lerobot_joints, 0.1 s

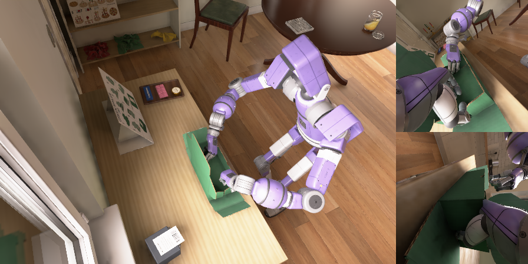R joints 53 41 -39 108 50 -43 -62, 551 -113 21, 69 -3 -72, 6 100 1, 0, tips 19 44 121, 23 56 124, 4 55 124, -12 55 121. L joints 79 37 -44 91 85 -82 -52, 522 112 90, 5 0 -100, 0 100 0, 10, tips 18 -29 106, 17 -65 108, 6 -44 79, -10 -40 66. Torso joints 388. Base. Camera 962 622 1377, -27 -53 -80, -90 43 3
{"right_j1.pos": 52.7, "right_j2.pos": 41.5, "right_j3.pos": -39.4, "right_j4.pos": 107.6, "right_j5.pos": 50.4, "right_j6.pos": -42.5, "right_j7.pos": -62.1, "right_grip.pos": 0, "right_thumb_x.pos": 18.7, "right_thumb_y.pos": 43.6, "right_thumb_z.pos": 121.4, "right_index_x.pos": 23.1, "right_index_y.pos": 55.5, "right_index_z.pos": 124.5, "right_middle_x.pos": 3.6, "right_middle_y.pos": 55.4, "right_middle_z.pos": 124.0, "right_ring_x.pos": -11.9, "right_ring_y.pos": 54.9, "right_ring_z.pos": 120.9, "left_j1.pos": 79.3, "left_j2.pos": 36.6, "left_j3.pos": -44.2, "left_j4.pos": 91.0, "left_j5.pos": 85.2, "left_j6.pos": -81.6, "left_j7.pos": -52.2, "left_grip.pos": 11, "left_thumb_x.pos": 17.7, "left_thumb_y.pos": -29.2, "left_thumb_z.pos": 106.1, "left_index_x.pos": 17.4, "left_index_y.pos": -65.4, "left_index_z.pos": 107.5, "left_middle_x.pos": 6.0, "left_middle_y.pos": -43.7, "left_middle_z.pos": 79.1, "left_ring_x.pos": -9.9, "left_ring_y.pos": -40.3, "left_ring_z.pos": 65.7, "t1.pos": 388.5, "forward.pos": 0.0, "left.pos": 0.0, "turn_left.pos": 0.0}

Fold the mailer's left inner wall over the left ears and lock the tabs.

{"right_j1.pos": 51.5, "right_j2.pos": 41.4, "right_j3.pos": -39.8, "right_j4.pos": 106.6, "right_j5.pos": 49.6, "right_j6.pos": -40.3, "right_j7.pos": -63.5, "right_grip.pos": 0, "right_thumb_x.pos": 19.4, "right_thumb_y.pos": 66.8, "right_thumb_z.pos": 109.2, "right_index_x.pos": 20.4, "right_index_y.pos": 40.5, "right_index_z.pos": 118.0, "right_middle_x.pos": 4.6, "right_middle_y.pos": 49.2, "right_middle_z.pos": 120.6, "right_ring_x.pos": -12.3, "right_ring_y.pos": 52.9, "right_ring_z.pos": 119.9, "left_j1.pos": 81.3, "left_j2.pos": 36.5, "left_j3.pos": -43.6, "left_j4.pos": 91.4, "left_j5.pos": 86.1, "left_j6.pos": -83.6, "left_j7.pos": -50.6, "left_grip.pos": 11, "left_thumb_x.pos": 17.3, "left_thumb_y.pos": -28.7, "left_thumb_z.pos": 106.0, "left_index_x.pos": 18.0, "left_index_y.pos": -65.1, "left_index_z.pos": 108.1, "left_middle_x.pos": 6.4, "left_middle_y.pos": -44.1, "left_middle_z.pos": 75.4, "left_ring_x.pos": -9.9, "left_ring_y.pos": -40.3, "left_ring_z.pos": 66.1, "t1.pos": 388.1, "forward.pos": 0.0, "left.pos": 0.0, "turn_left.pos": 0.0}
